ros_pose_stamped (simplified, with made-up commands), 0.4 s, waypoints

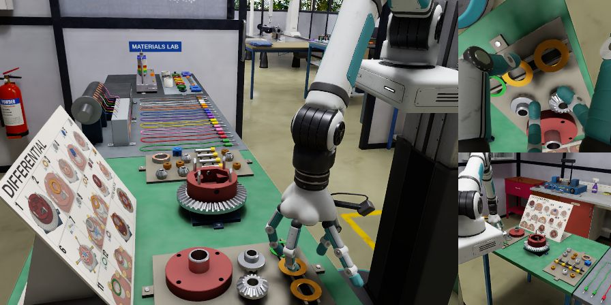R 442 434 73, 0 -1 -100, 97 26 0, 65, tips 0 -41 147, 113 -37 129, 24 32 147, -24 33 147, -113 -37 129. Base. Camera 639 1008 513, -8 -92 -37, -100 8 2
pose: {position: {x: 0.4420, y: 0.4342, z: 0.0730}, orientation: {x: 0.609, y: 0.793, z: -0.003, w: 0.002}}
gripper: {position: 0.0649}
thumb: {thumb_x: 0.0000, thumb_y: -0.0409, thumb_z: 0.1468}
index: {index_x: 0.1133, index_y: -0.0370, index_z: 0.1287}
middle: {middle_x: 0.0236, middle_y: 0.0324, middle_z: 0.1468}
ring: {ring_x: -0.0236, ring_y: 0.0327, ring_z: 0.1468}
little: {little_x: -0.1133, little_y: -0.0370, little_z: 0.1287}
base: {forward: 0.0000, left: 0.0000, turn_left: 0.000}

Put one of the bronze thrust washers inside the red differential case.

pose: {position: {x: 0.4375, y: 0.4661, z: 0.0388}, orientation: {x: 0.656, y: 0.755, z: 0.001, w: -0.001}}
gripper: {position: 0.0662}
thumb: {thumb_x: 0.0000, thumb_y: -0.0408, thumb_z: 0.1469}
index: {index_x: 0.1130, index_y: -0.0370, index_z: 0.1290}
middle: {middle_x: 0.0245, middle_y: 0.0329, middle_z: 0.1471}
ring: {ring_x: -0.0243, ring_y: 0.0329, ring_z: 0.1471}
little: {little_x: -0.1130, little_y: -0.0370, little_z: 0.1290}
